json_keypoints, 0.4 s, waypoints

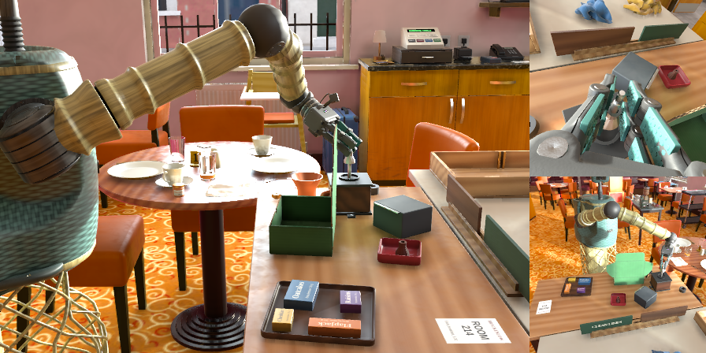R 895 -25 990, 41 -73 -55, -88 -48 -2, 17. Base. Camera 18 -1481 1408, 37 88 -29, 92 -39 -2
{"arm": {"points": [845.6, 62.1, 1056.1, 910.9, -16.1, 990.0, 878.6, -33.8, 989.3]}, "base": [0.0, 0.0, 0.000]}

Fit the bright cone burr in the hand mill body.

{"arm": {"points": [845.4, 62.5, 1013.4, 905.4, -19.0, 947.5, 882.4, -31.4, 947.2]}, "base": [-0.4, 0.0, 0.001]}
